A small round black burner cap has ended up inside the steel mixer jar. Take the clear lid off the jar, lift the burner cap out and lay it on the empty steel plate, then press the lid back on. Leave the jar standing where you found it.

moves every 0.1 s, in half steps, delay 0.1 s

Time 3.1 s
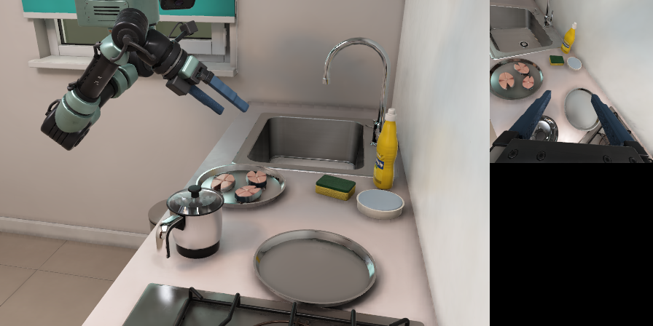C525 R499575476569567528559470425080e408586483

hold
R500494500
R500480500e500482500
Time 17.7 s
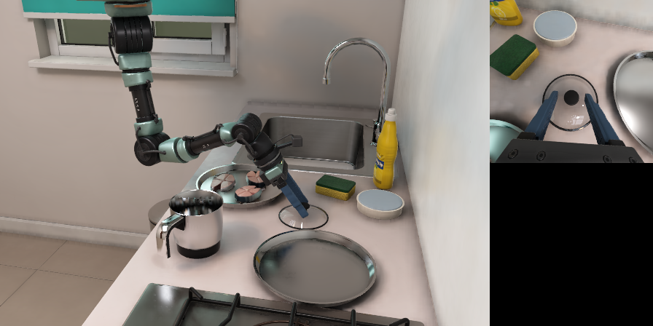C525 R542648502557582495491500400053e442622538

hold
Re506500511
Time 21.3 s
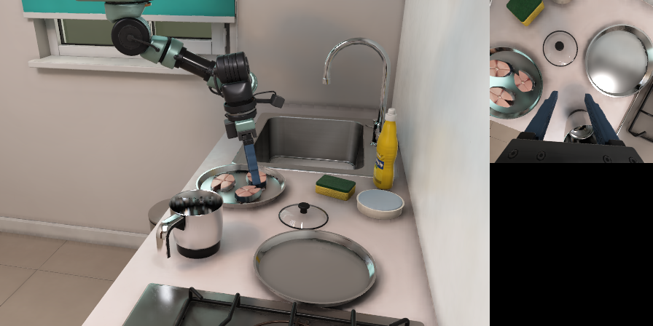C525 R504618483515599501515498401053e500579553

R405506446498492517500e516454448
R410506450498492517500e513454450
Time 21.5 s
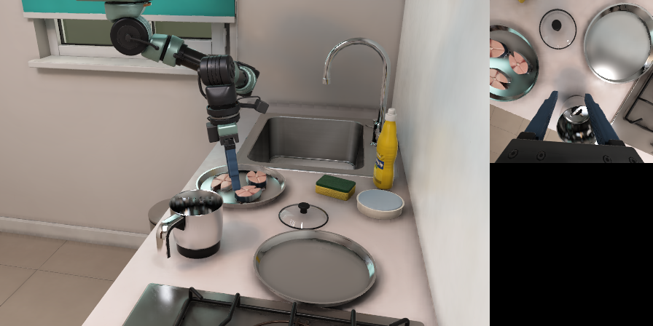C525 R493619477509600501518499402053e502573547

R426504458498494514500e509460458
R446504468498496511500e505470466
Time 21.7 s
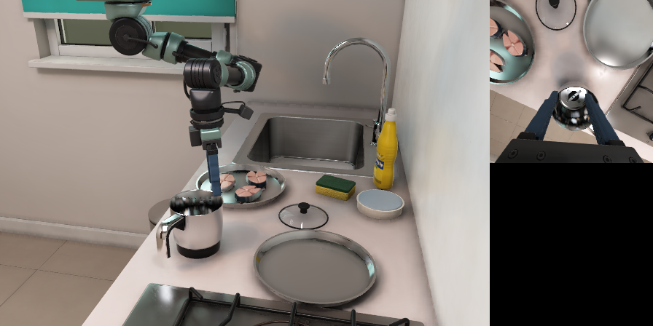C525 R484619472503600501521500402053e503569542

R471502482e501484482
R491500494
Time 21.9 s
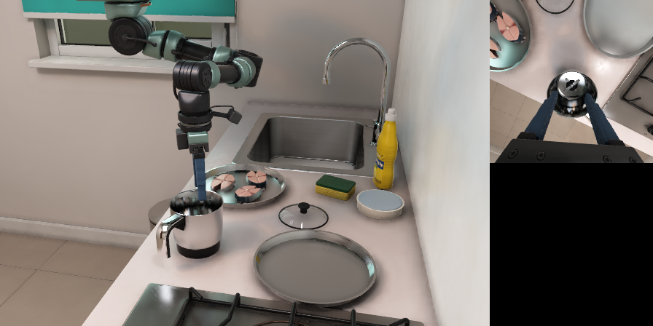C525 R479620469500600501522501403053e503567539

hold
hold
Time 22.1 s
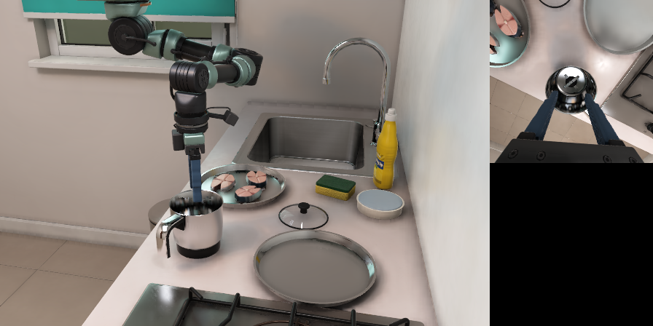C525 R478620469500600500522500403053e503567539

R503526500
R503554500
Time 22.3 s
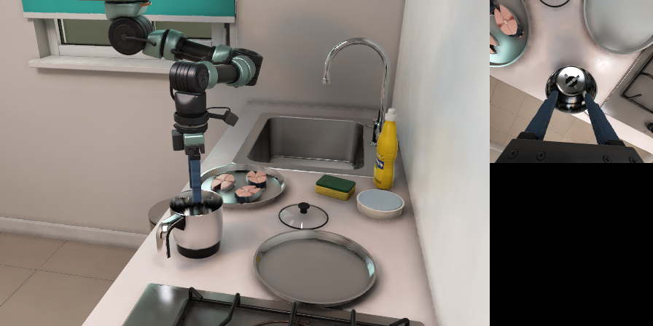C525 R478620469500600500522500403053e503567539

R503576500
R503586500499498498500
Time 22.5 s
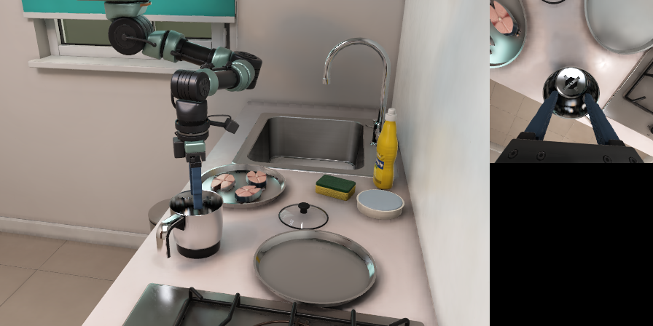C525 R478628469500600500522500403053e501572541

R501578502
R501564502
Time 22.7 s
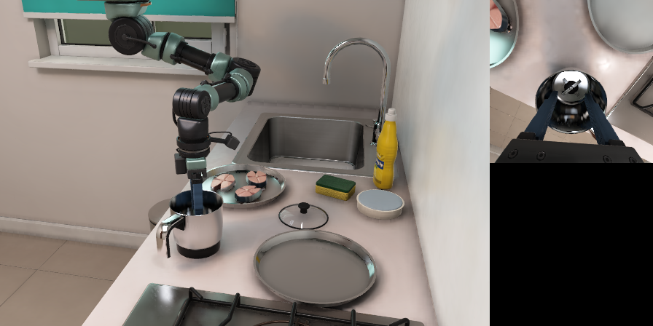C525 R479635469500600500523500403053e501574541

R501544502
R501528502e498506501
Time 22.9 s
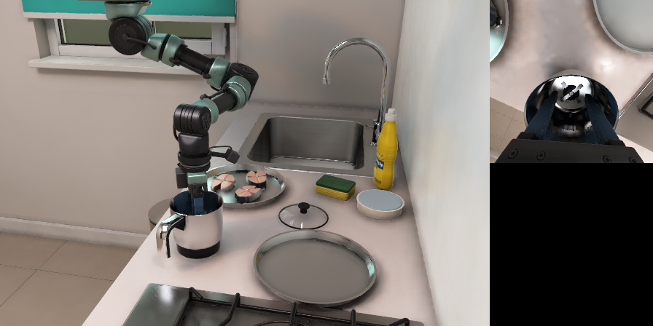C525 R479643469500600500523500403053e499578542

R500514500
hold
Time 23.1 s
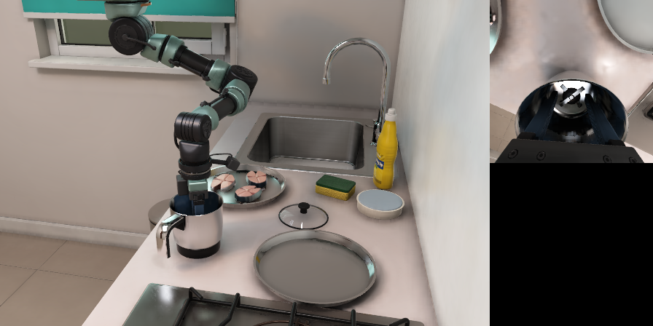C525 R479646469500600500523500403053e499579542

hold
R500500500500500500460
